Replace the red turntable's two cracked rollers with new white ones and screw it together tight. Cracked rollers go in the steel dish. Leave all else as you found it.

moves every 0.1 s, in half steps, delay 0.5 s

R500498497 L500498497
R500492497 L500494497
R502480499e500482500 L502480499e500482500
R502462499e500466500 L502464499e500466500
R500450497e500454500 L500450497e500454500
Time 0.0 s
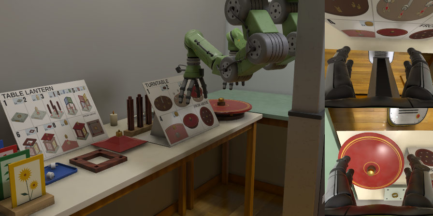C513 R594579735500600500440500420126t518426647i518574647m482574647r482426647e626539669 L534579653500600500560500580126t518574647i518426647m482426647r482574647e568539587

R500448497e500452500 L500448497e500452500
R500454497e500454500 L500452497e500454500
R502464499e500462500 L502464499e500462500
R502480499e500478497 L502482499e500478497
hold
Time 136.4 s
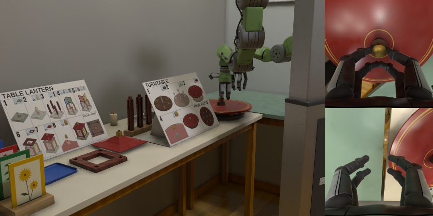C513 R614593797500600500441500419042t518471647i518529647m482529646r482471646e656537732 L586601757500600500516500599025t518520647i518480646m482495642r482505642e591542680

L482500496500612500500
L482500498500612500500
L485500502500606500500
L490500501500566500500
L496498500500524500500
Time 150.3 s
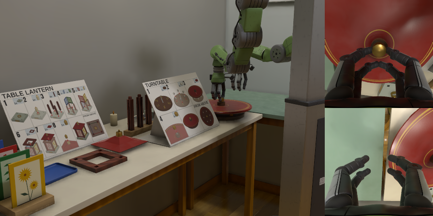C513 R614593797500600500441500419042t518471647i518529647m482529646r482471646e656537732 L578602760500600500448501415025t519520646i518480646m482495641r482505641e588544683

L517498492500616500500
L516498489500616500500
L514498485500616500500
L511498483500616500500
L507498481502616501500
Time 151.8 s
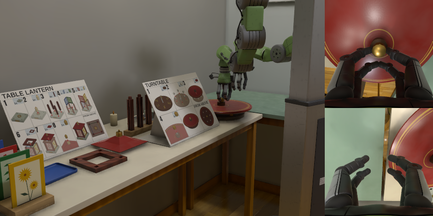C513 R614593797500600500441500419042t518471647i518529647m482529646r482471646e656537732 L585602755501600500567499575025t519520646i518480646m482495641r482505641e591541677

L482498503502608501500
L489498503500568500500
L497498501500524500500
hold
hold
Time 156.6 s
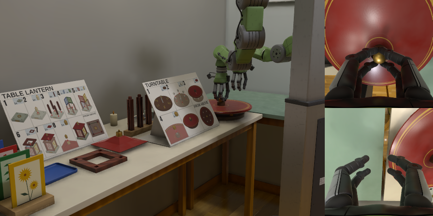C513 R614593797500600500441500419042t518471647i518529647m482529646r482471646e656537732 L581602758500600500575500566000t520506644i518492644m482492645r482511645e590540681

L501496498500580500500t498497499m500509496
L502496497501540498500t498499499m500506497
L502496497t497501500i500508497m500503498r500491496
Lt497503501i500505498m500500499r500494498
Lt497504502i500503499m500498500r500496499
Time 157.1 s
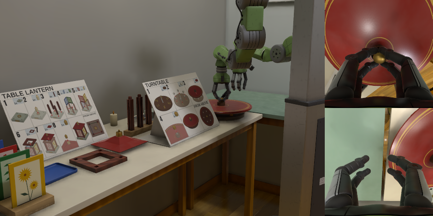C513 R614593797500600500441500419042t518471647i518529647m482529646r482471646e656537732 L581602758500600500598500480000t521505643i518491645m482495644r482511645e590538681

Lt499505502i500502499m500497500r500497499
Lt499511503i500496501m500491502r500504500
Lt499517503i500489501m500484503r500511501
Lt499516502i500487501m500484502r500512501
Lt497510501r500512501
Lt498504500r500505500
hold
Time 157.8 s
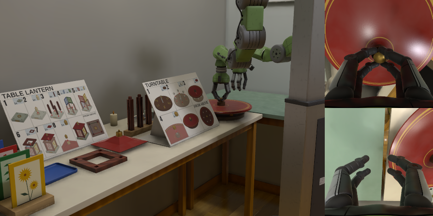C513 R614593797500600500441500419042t518471647i518529647m482529646r482471646e656537732 L581602758500600500593500463001t522506644i518489645m482494644r482511646e590538680

hold
hold
hold
L500474496t500506500i500494500m500494500r500506500
L501448494500496500500t500511500i500488500m500488500r500512500
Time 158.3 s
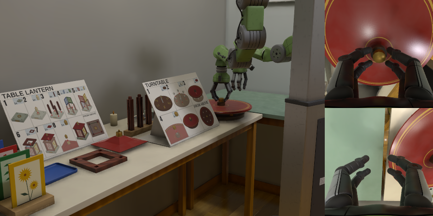C513 R614593797500600500441500419042t518471647i518529647m482529646r482471646e656537732 L581601758500600500593500463033t519525647i518476646m482476647r482525647e590538680

L503432481500484500500t500512500i500488500m500488500r500512500
L505430463500474500500
L504436453499468502500r500504500
L506444449497464501500
L508448450498462499500
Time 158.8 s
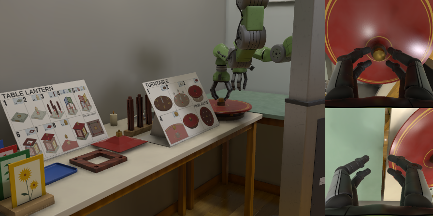C513 R614593797500600500441500419042t518471647i518529647m482529646r482471646e656537732 L581596757500600501593500464044t519531647i518470647m482470647r482530647e590536680

L505452454498464499500
L503462462497472501500
L504474472497480501500
L502486485498488499500
L501494494
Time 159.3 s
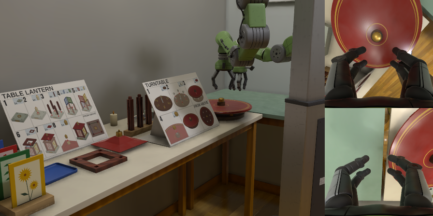C513 R614593797500600500441500419042t518471647i518529647m482529646r482471646e656537732 L583580746500600501600500492059t519538646i518463646m482463647r482538647e591534670

hold
hold
hold
hold
hold
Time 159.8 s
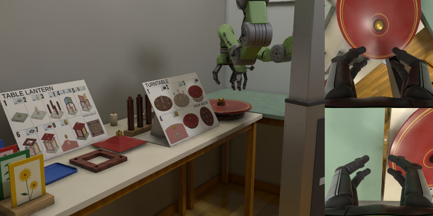C513 R614593797500600500441500419042t518471647i518529647m482529646r482471646e656537732 L583574740500600501600500508059t519538646i518463646m482463647r482538647e591533666

hold
hold
hold
hold
hold
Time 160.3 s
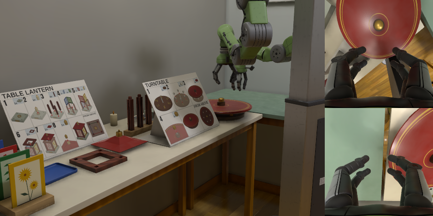C513 R614593797500600500441500419042t518471647i518529647m482529646r482471646e656537732 L583574740500600500600500508059t519538646i518463646m482463647r482538647e591533666

hold
hold
hold
hold
hold
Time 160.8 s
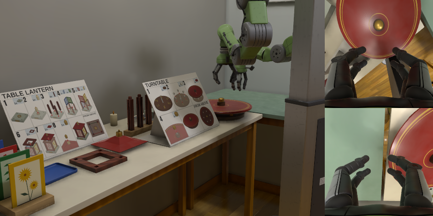C513 R614593797500600500441500419042t518471647i518529647m482529646r482471646e656537732 L583574740500600500600500508059t519538646i518463646m482463647r482538647e591533666

done
